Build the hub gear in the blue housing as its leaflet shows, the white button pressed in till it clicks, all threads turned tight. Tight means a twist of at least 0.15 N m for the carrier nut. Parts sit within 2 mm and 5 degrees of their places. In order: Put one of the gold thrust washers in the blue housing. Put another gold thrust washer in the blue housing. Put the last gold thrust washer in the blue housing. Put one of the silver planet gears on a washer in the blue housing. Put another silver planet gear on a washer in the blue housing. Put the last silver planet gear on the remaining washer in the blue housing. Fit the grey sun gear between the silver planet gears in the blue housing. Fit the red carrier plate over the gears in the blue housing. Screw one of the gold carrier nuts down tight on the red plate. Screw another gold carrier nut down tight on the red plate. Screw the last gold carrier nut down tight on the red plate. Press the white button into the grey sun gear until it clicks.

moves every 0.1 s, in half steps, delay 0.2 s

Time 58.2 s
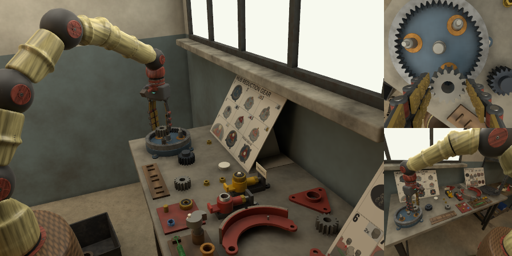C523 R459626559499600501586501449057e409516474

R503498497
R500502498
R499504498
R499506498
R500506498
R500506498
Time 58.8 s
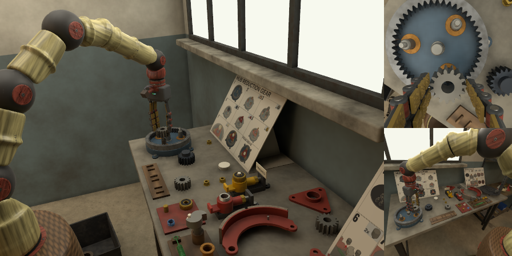C523 R459627559499600500586500448057e410518475

R501504496
R499504496
R499506496
R499506498
R499506498
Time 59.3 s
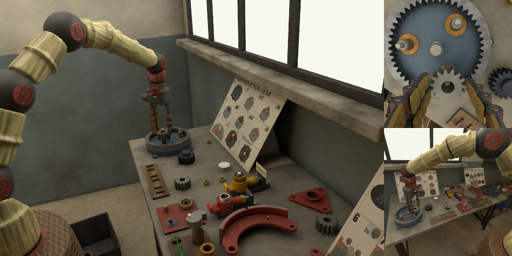C523 R459630559499600500586500448057e410519475

R500506498
R500506498
R500506498
R501506496
R501508496
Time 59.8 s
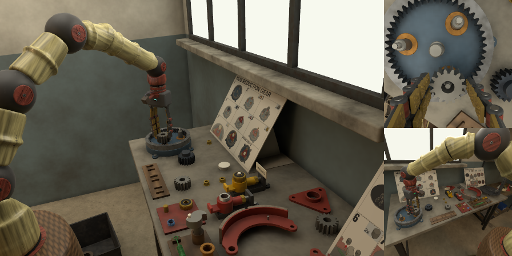C523 R459633559499600500586500448057e410520476

R500508498
R500506498
R500506498
R500506498
R500506498
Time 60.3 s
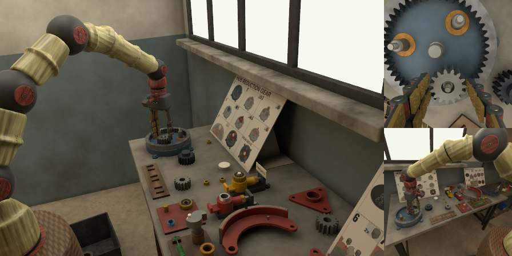C523 R459637559499600500586500448057e411521477

R500504498
hold
hold
R500494498
hold
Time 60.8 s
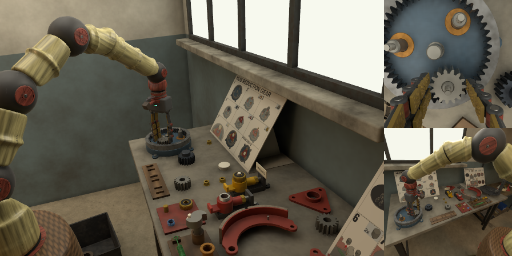C523 R459639559499600500586500448057e411522478

hold
hold
R500496498500500500510
R500496498500500500507
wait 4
R497496495
hold
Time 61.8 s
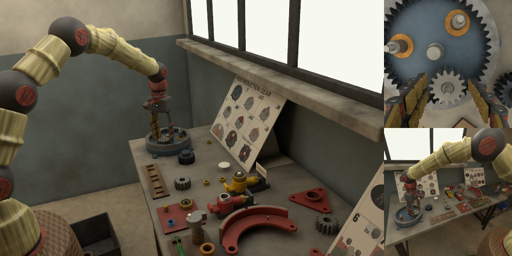C523 R459639559499600500586500448064e411522478

hold
hold
R500474498
R503450497500500500510
R504422491
R506418475
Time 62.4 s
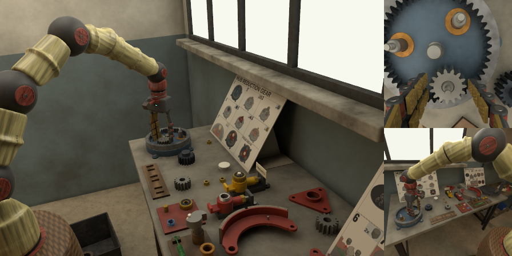C523 R459636559499600500586500448064e411520477

R517432447500498500500
R527458416
R534484389500496500500
R537492377
R538496371500496500500
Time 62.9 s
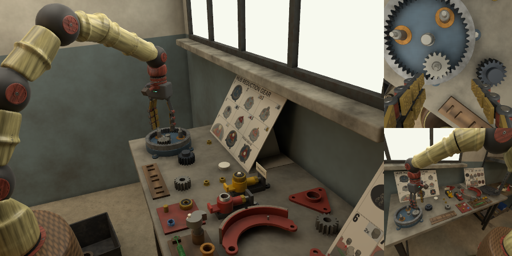C523 R463622547500600500586500449074e409510464

R538496371
R538496371498496500500
R538498371498496500500
R538502373498496500500
R537512377
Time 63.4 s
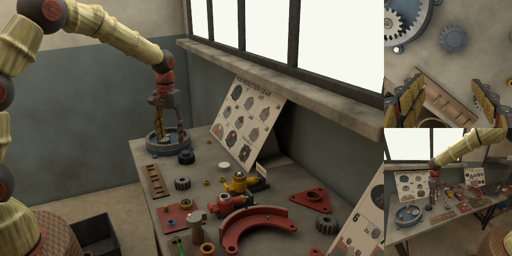C523 R473621515500600501588500452074e409501446

R531534401498498500500
R523556425498498500500
R510562459
R504550483498498500500
R499528496
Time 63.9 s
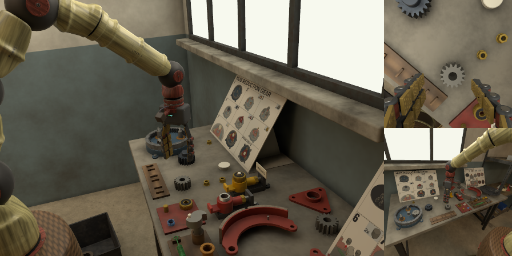C523 R481630490500600501589500454074e412501439

hold
hold
hold
hold
hold
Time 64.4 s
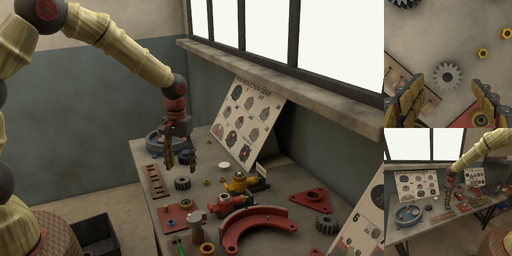C523 R481635489500600500589500455074e414503440

hold
R498498500
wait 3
R500512498
R499530496
R497544495
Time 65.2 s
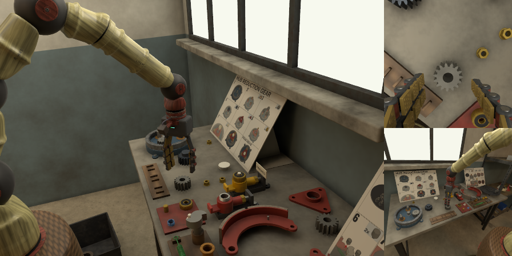C523 R481636490500600500589500455074e414503440

R499546496502500500500
R499536498
R499524498
R499510498
hold
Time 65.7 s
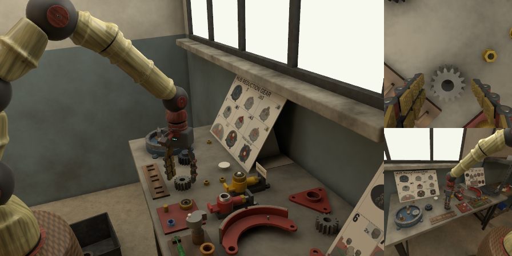C523 R481646490500600500589501455074e418507443

hold
R499498498500500500473
hold
hold
hold
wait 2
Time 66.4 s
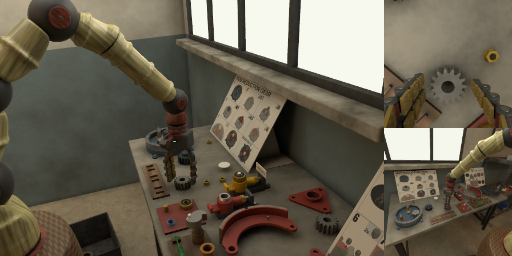C523 R481647489500600500589500455069e418507443

hold
hold
hold
hold
hold
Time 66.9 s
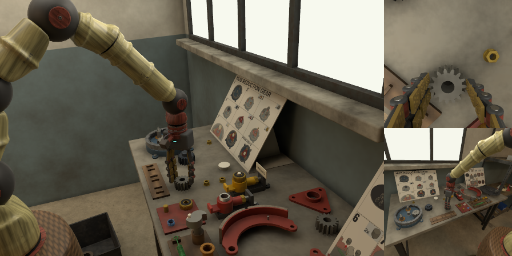C523 R481647489500600500589500455057e418507443

R500496498
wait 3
R500472498
R500442498
R502402500
R499380506500502500500
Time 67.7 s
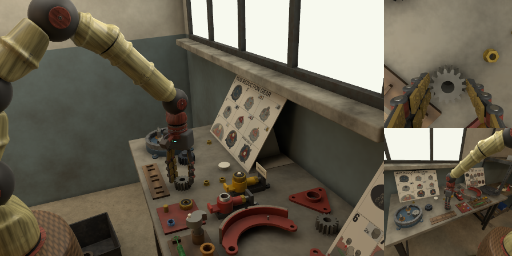C523 R481645489500600500589500455057e417505442

R501376531
R500390560500502500500
R496426598500502500500
R494458622500504500500
R491484636
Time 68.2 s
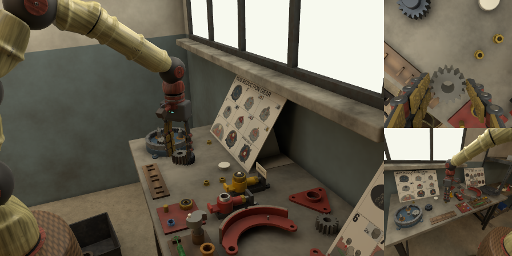C523 R481619497500600500589500453057e409500441

R492492638502502500500
R490494638504502499500
R491496636504504499500
R491494636
R493496636
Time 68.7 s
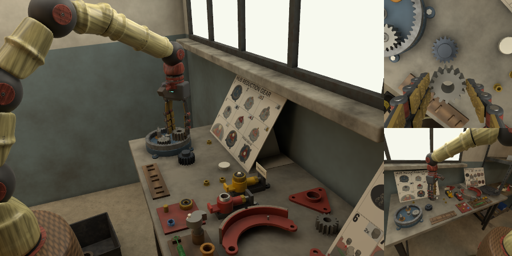C523 R479616532499600500587500451057e414510460

R494496639502502499500
R493498634
R493512618502502499500
R493528593504502501500
R495542554
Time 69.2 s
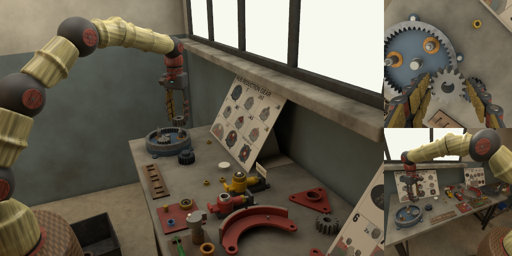C523 R477617567499600500586500450057e419529482

R499540522
R502524500
hold
hold
hold
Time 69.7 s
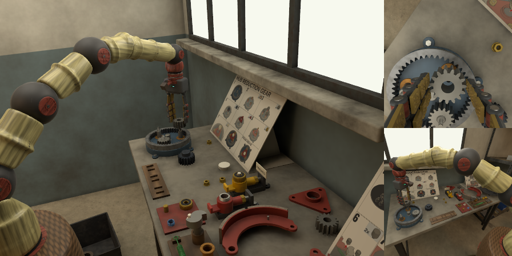C523 R476626577499600501586502449057e421538488

hold
hold
hold
R500492494
hold
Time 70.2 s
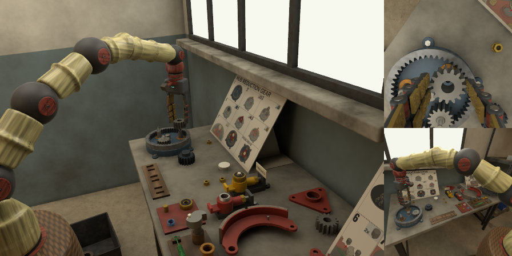C523 R476626577499600501586502449057e421538488

hold
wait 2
R497496495
R495498495499500498500
R495500495
R497502497
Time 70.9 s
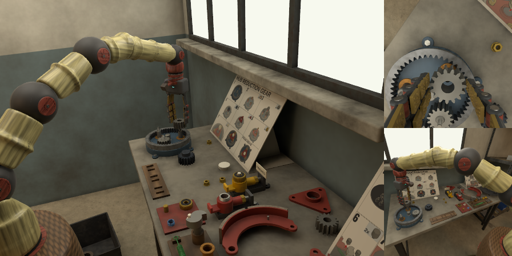C523 R476626577499600501586501449057e421537488

R499506498
R499508498
R499506496
R499504496
R499504496
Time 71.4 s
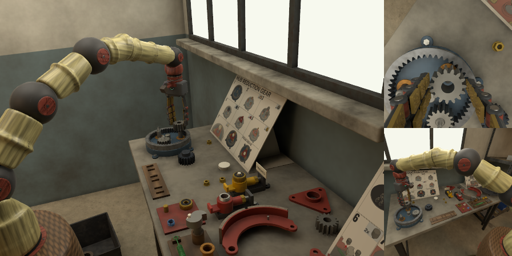C523 R476629577500600500586500449057e420538489

R499506498
R499508498
R499506498
R499506496
R499504496
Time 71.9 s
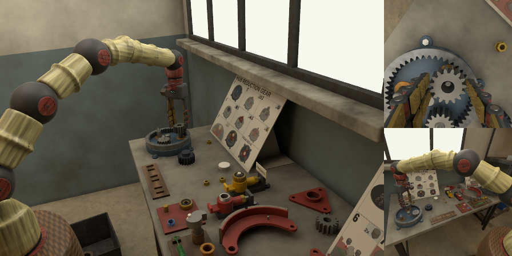C523 R476632577500600500586500449057e421539489

R501506496
R500506498
R499508498
R499506498
R499504496
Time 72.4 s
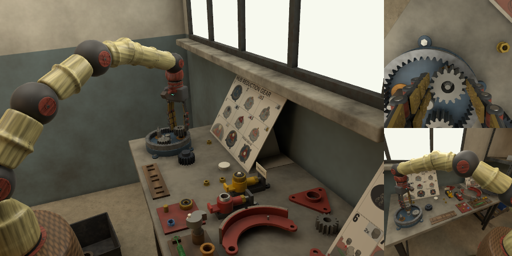C523 R476635577500600500586500449057e421540489

R499504496
R499504496
R499506496
R499502498
hold
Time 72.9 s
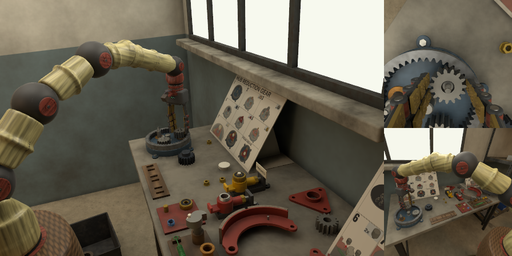C523 R476638577500600500586500449057e421541490

hold
R499498496500500500510
R499498496500500500507
hold
hold
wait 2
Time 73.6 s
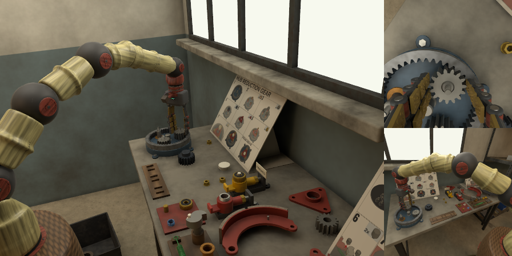C523 R476639577500600500586500449060e421542490

hold
hold
R500470498
R501442496502500500510
R507410487507502504500
R514406468514502510500
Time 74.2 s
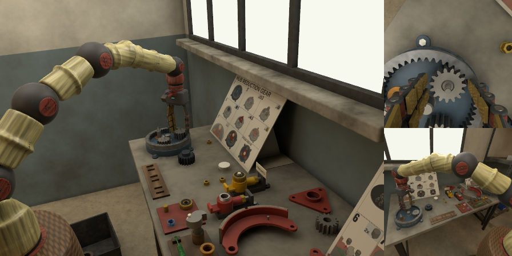C523 R476634577500600501586500449064e421540489

R536424437527504517500
R554452408539506524500
R567472387551510527500
R571478382557512529500
R570482377559512527500
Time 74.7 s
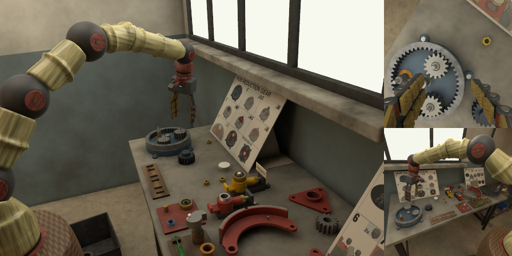C523 R485619561486595527582526449074e426522468

R572484378560512525500
R574486378557514520500
R573488380552514515500
R573492380540514506500
R574496378529514501500
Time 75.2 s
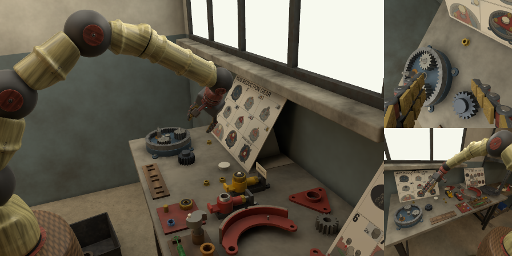C523 R504615530475567570568563464074e438519441

R572496378516514496500
R572500378506516491500
R571498380501516488500
R571500380499516489500
R573500380499516489500
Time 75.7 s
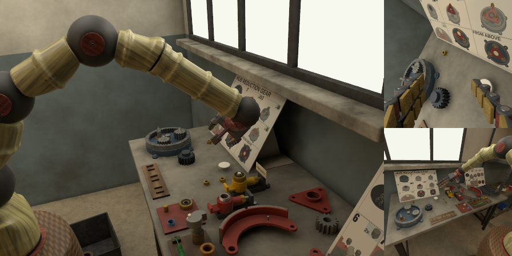C523 R523615499488556582567565464074e444520423

R574502378499516489500
R574500378492516490500
R572502378482516489500
R572502378467518490500
R572504378457518491500
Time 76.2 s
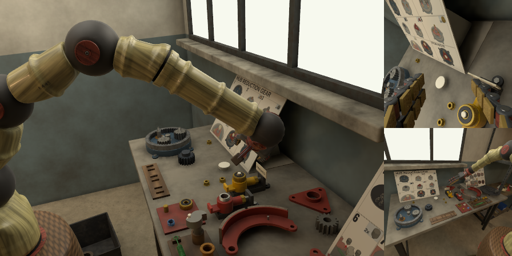C523 R542616468504560580566558453074e448522410

R574504376448516493500
R574510376441516496500
R579520380438516499500
R585530391440514502500
R588554419446512503500
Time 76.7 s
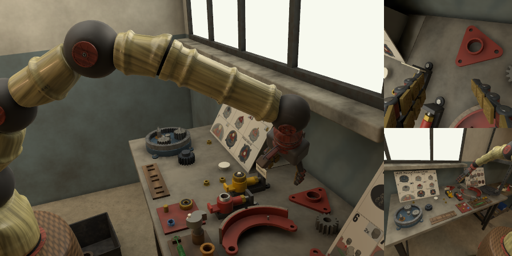C523 R561619436516587546560529425074e451523406

R586572451451510504500
R566570482462506503500
R545548501473504501500
R519520505
hold
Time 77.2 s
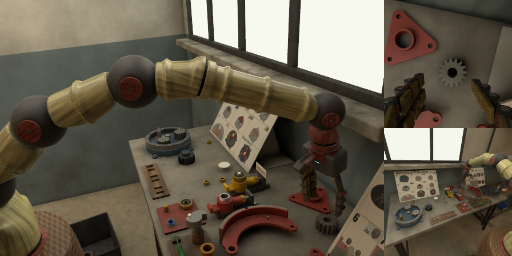C523 R580635424513598512554503416074e467543411

R498496501499500498500
R498496501499500498500
hold
hold
R498512501
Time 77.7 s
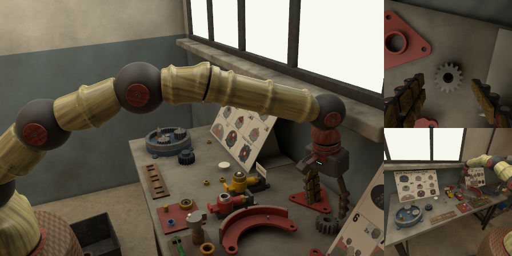C523 R581636425515598510553500415074e468544413

R498528501
R500544502
R501542502
R501536502
R499524504
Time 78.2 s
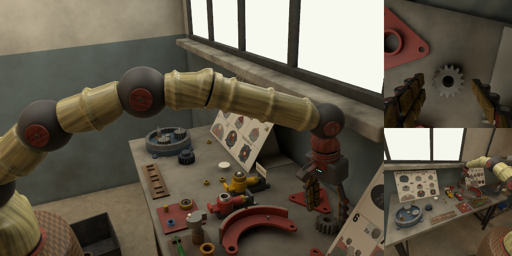C523 R581643425514598510553501415074e469548413

R498508501
hold
hold
R498496500498500500473
hold
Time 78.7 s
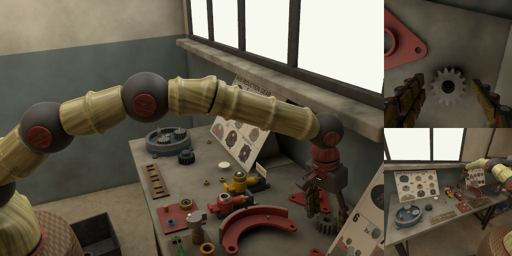C523 R582647425515598510553500415074e470550413

R498496501
hold
hold
hold
hold
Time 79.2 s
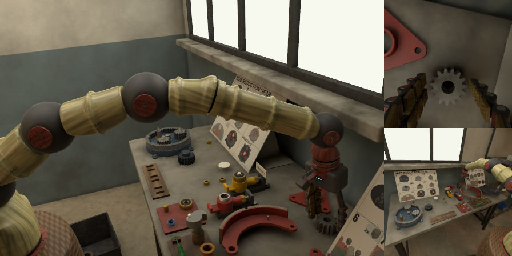C523 R582647425515599509553500415060e470550413

hold
hold
hold
hold
hold
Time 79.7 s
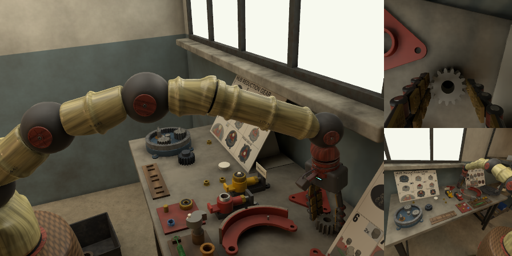C523 R582647425515599509553500415057e470550413

hold
R496496501
R493496502
R493496504
hold
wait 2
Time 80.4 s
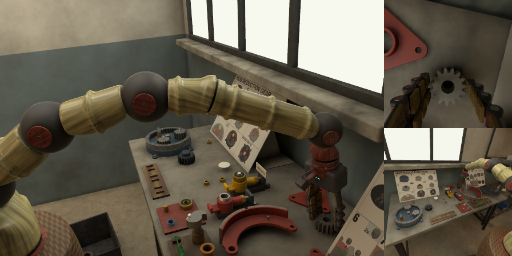C523 R582647426515599509553500415057e470550414

R493472496
R485444492502500499500
R473402485507496496500
R455378483512490493500
R439372495520482486500
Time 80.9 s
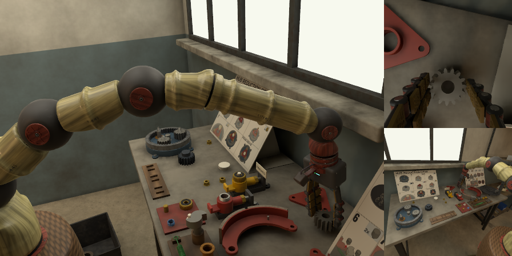C523 R579639425515598511554501416057e466542412

R427384519529474483500
R418416556538470479500
R414448588545466476500
R413478610548466475500
R413488616549466475500e461480501
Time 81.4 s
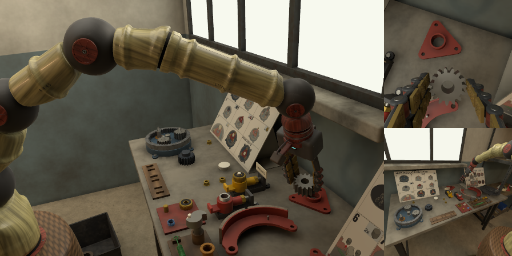C523 R561616433526588540572510431057e445518406

R413494618547466477500e476492506
R413494616543466478500
R413496616532468481500
R413494616520468484500
R411494618511468488500
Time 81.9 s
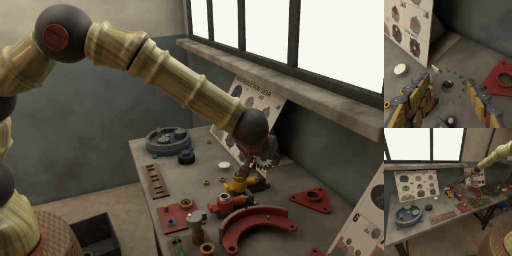C523 R541615462525562575590514459057e436514409

R411496616505468489500
R411496616500468490500
R413494616500468492500
R411494616500468492500
R412494614502468492500
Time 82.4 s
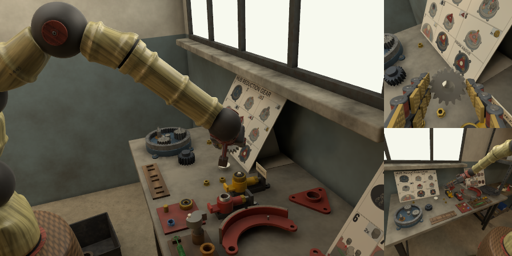C523 R520615491510558581599506484057e430512419

R412494614502468492500
R412494614500470492500
R412496614494470490500
R412494612488468491500
R412492612476468488500
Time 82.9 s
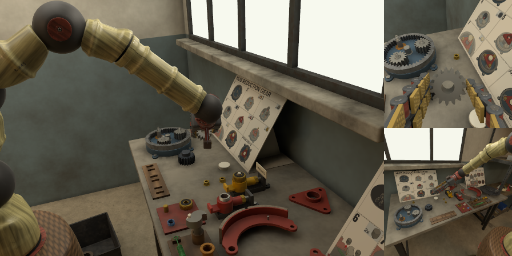C523 R499615519493559580600499510057e425512431

R415494611467468485500
R415492611457468483500
R415494609451466480500
R418496607452466478500
R418498605454466478500
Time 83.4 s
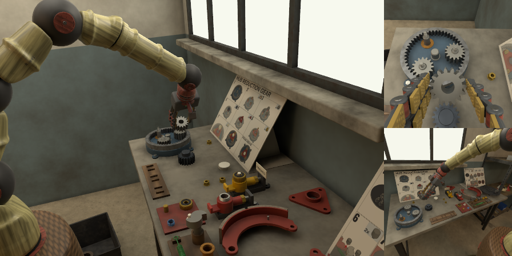C523 R477615548482583553592495539057e418510449

R420498606458468479500
R422500604466470481500
R429514594475478485500
R439530578485484492500
R461542548495492497500
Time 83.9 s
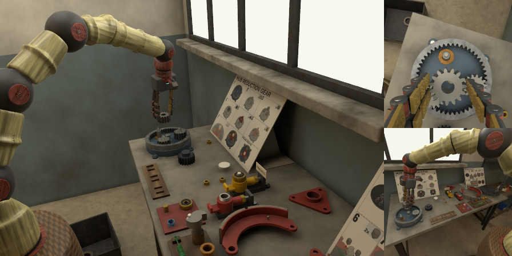C523 R457617575489598516578498563057e412521476

R480542522500496500500
R493524502
R499504498
hold
hold
